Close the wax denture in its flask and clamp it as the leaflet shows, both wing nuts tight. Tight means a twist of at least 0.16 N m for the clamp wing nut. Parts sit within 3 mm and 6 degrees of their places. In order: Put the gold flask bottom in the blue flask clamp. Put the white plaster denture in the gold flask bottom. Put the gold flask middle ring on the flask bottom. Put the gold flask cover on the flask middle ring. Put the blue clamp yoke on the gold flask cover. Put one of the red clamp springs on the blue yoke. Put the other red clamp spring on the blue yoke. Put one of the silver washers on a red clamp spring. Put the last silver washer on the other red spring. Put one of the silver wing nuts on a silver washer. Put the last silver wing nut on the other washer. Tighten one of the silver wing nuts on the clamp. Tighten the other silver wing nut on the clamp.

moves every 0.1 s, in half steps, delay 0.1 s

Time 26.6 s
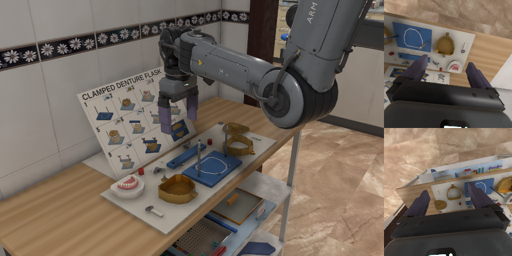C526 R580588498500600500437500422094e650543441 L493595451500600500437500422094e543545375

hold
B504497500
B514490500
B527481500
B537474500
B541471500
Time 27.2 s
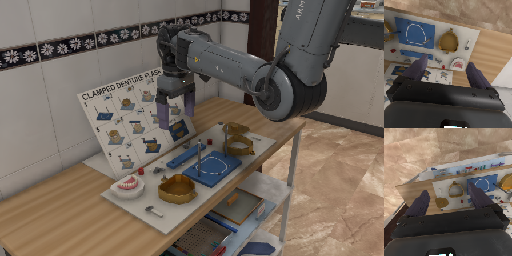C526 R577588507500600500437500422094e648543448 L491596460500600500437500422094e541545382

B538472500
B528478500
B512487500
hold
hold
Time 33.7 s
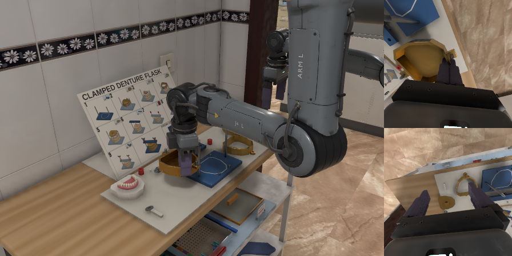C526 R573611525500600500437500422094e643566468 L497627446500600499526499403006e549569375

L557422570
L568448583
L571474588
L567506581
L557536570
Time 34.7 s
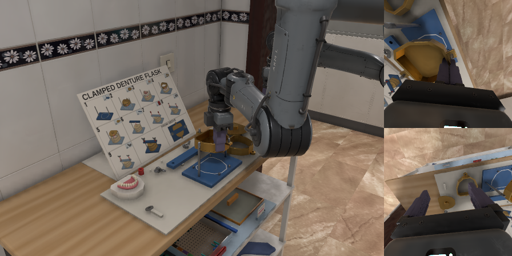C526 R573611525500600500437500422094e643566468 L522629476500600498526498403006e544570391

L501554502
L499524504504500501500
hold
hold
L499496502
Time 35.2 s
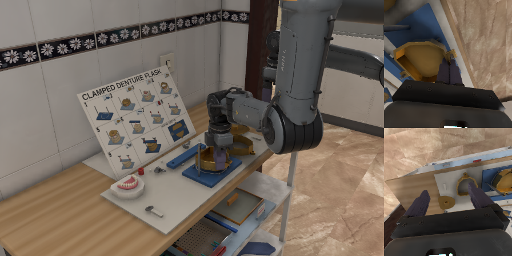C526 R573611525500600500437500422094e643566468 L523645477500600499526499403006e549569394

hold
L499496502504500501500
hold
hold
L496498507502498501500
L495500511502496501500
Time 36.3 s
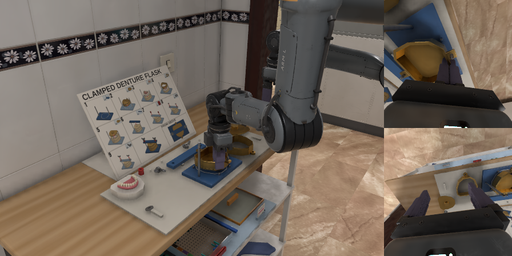C526 R573611525500600500437500422094e643566468 L523646478500600499528499404006e549569396

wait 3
L500500500
L500502500504498501500
L500504500
L500506500
L500506500
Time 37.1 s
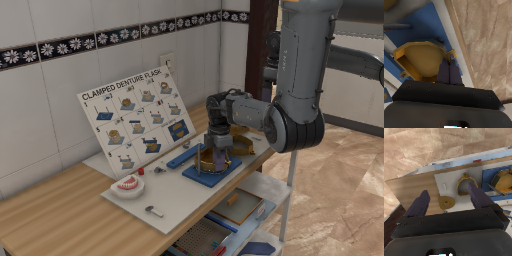C526 R573611525500600500437500422094e643566468 L523647478500600500528500404006e549569396

L500504500
L499504502
L499504502
L499504502
hold
hold
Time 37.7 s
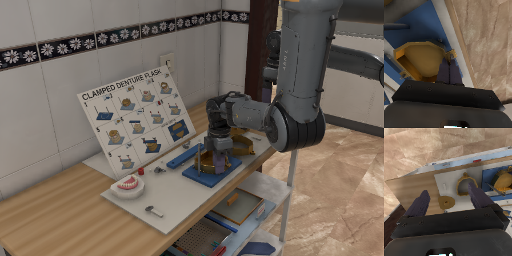C526 R573611525500600500437500422094e643566468 L523649478500600500529500404006e550569396

L500496500
hold
hold
L499496502
L499500502500500500516
hold
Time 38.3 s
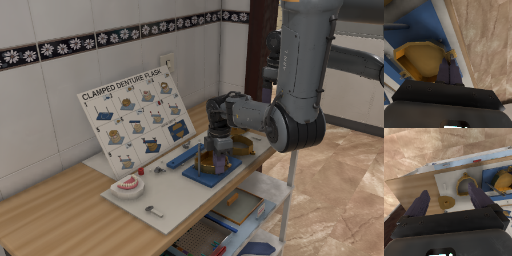C526 R573611525500600500437500422094e643566468 L523649477500600500528500404006e550569396

hold
hold
hold
hold
hold
L494466498500504500540
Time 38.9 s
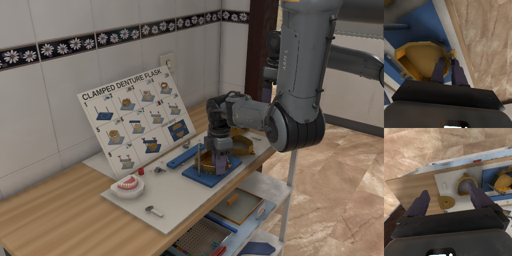C526 R573611525500600500437500422094e643566468 L523649478500600500528500404022e550569396

L483434495500510500540
L457426490500520500540
L430434484498530499540
L399458476498540499540
L379484472500550500540
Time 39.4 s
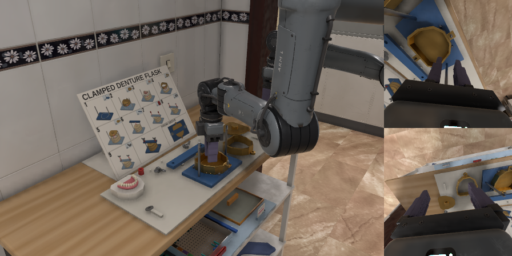C526 R573611525500600500437500422094e643566468 L514634476500600500514500401038e545569392

L371502470500556500532
L371512470499558502500
L371516470499556502500
L371518470500552500500
L375518471500546500500
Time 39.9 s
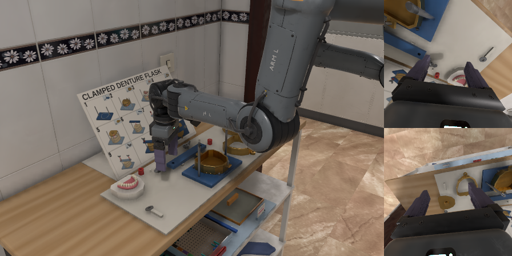C526 R573611525500600500437500422094e643566468 L479635467500600500463500407084e536568398

L387520475499538502500
L416526481499524502500
L449530488502512501500
L479520494
hold
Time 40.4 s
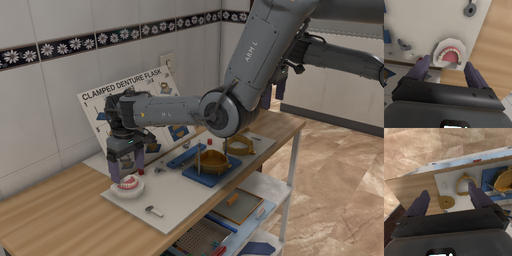C526 R573611525500600500437500422094e643566468 L453642461500600500436500423084e519564404

L498500499
hold
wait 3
L500506500498500499500
L500514500498502499500
L500518500
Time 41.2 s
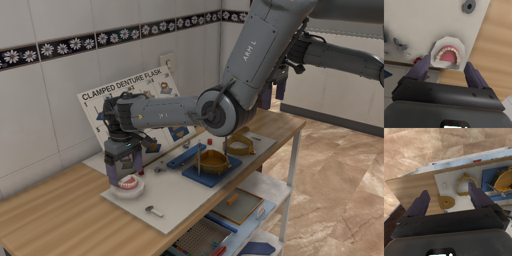C526 R573611525500600500437500422094e643566468 L452643461500600500436500423084e518563404

L500520500
L500518500
L500512500
L500508500
hold
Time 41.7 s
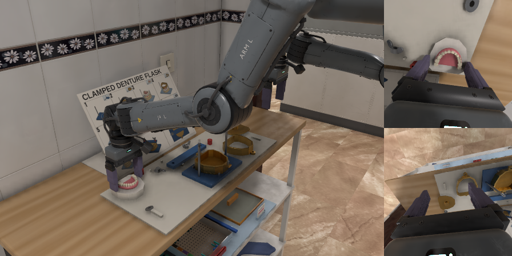C526 R573611525500600500437500422094e643566468 L452648461500600500436500423084e516563405

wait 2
L500500500500500500460
L500500500500500500460
L500500500500500500460
hold
L500500500500500500460
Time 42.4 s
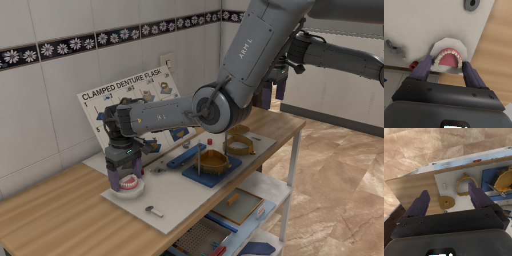C526 R573611525500600500437500422094e643566468 L452648461500600500436500423068e516562405

L500500500500500500490
L500500500500500500490
L500500500500500500490
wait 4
R481532495500522500460 L506466502
R461566489500548500460 L513432506
R453580489500568500460 L531414517
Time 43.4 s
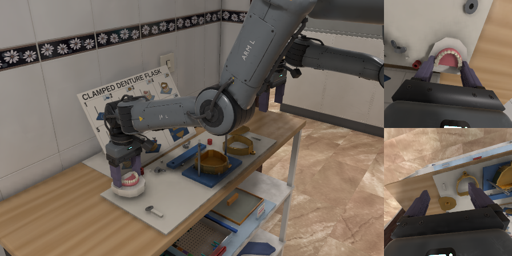C526 R571616524500600500428500431094e643566469 L453643461500600500436500423064e518563405

R453584489500580500500 L555408528
R457588490500584500500 L575416536
R461588489501578502460 L585428538
R469576491501554502461 L590436542498498499500
R481558495500530500500 L594442543
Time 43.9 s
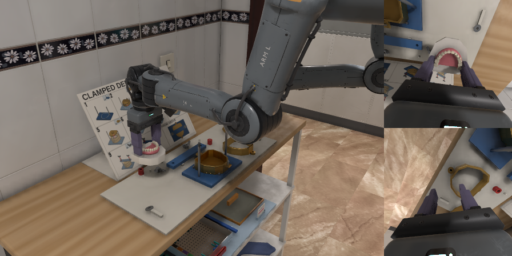C526 R560638522500600500400500491054e634568475 L468623468500600500436500423064e531567403

R490532497500514500500 L597448546
L599452546
L601458547501498498500
L601464547
L596480543
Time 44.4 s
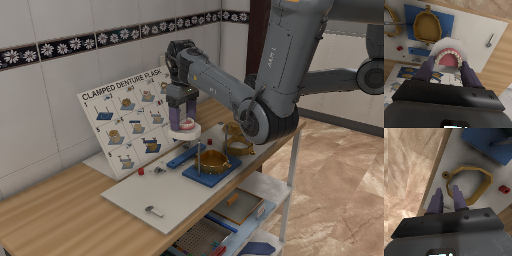C526 R557646521500600500400500505026e629569473 L498609482500600499437499422064e539568403

L585504538
L565542528
L542576520
L524596511
L511598505502498501500
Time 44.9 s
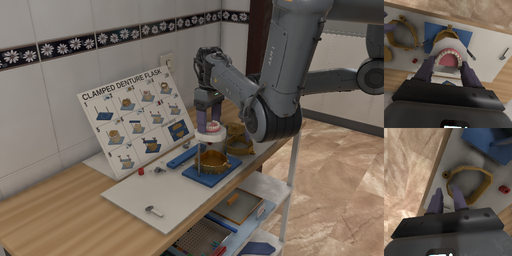C526 R557646521500600500400500505026e629569473 L516619490500600499437499422064e541568404

L503580503
L499556502
L499528502
hold
hold
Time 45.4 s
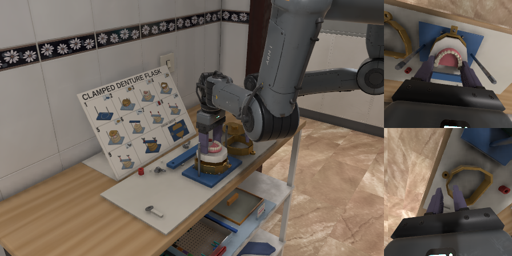C526 R557646521500600500400500505026e629569473 L517635490500600500438500422064e540568404

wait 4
R500502500 L500500500
R500508500 L498502499500502500500
R502510501 L498504499
R502512501 L498502499500502500500
R500512500 L499502502
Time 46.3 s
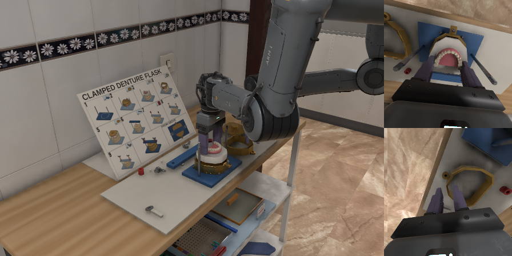C526 R557647521500600500400500505026e628569473 L517636490500600500437500422064e540568404

R499510502502502501500 L500502500
R499510502 L500502500
R502512501500500500500 L500502500
R500512500 L500502500
R500510500 L499502502
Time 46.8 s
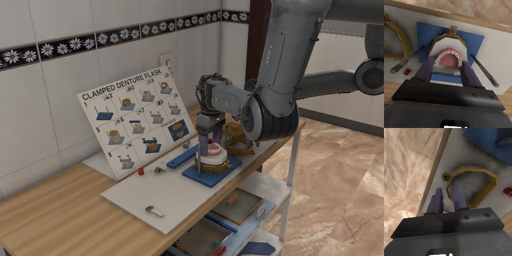C526 R558650521500600500400500505026e627569472 L517637490500600500437500423064e540568404

R500510500 L500504500
R500510500 L500506500
R498508499 L500508500
L500508500
L500508500
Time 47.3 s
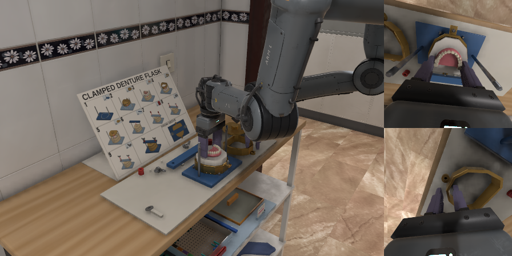C526 R557653521500600500400500505026e626569472 L517639490500600500437500422064e540568404

L500508500
L500508500
L500508500
L499508502
L499510502
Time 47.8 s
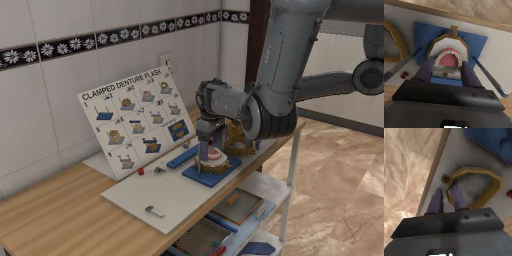C526 R557653521500600500400500505026e626569472 L517642490500600500437500422064e539568405

L500508500
L500506500
L500504500
hold
hold
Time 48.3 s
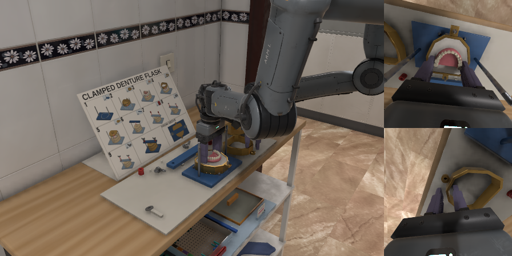C526 R557653521500600500400500505026e626569472 L517644490500600500437500423064e539567405

R500500500500500500473 L500504500500502500514
hold
hold
hold
L500502500500500500500
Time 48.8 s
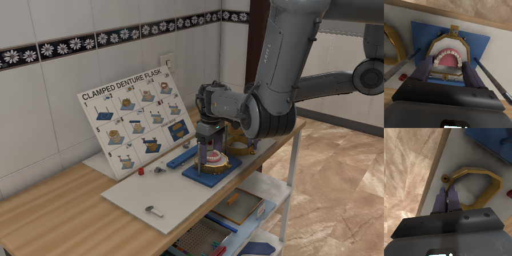C526 R557653521500600500400500505006e626569472 L517644490500600499436499423072e539567405

hold
hold
hold
R500468500 L504462501
R500432500 L502418501502498499500
R496404501 L493388496504494501500
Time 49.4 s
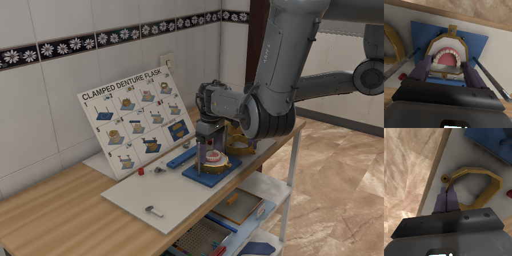C526 R557651521501600500400501505006e627569472 L516641490499600499436499423078e539568405

R491390495 L482378484503490503500
R482388483 L465390468505486505500
R475392472 L449416451505484505500
R461404454 L429452428507482506500e508504448
R450420440 L413486411508478508500e516504436
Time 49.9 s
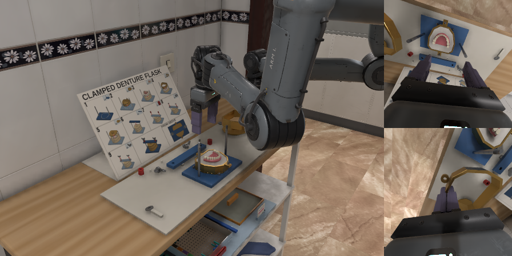C526 R554623517500600500400500505006e637568485 L510612483496600504445501417078e541569396

R439442427 L403512402508476508500e520502435
R433460419 L402524404510478507500
R433480419499498502500 L404532405510478507500
R440506425 L408536406510478507500
R452540443 L411538411509482507500
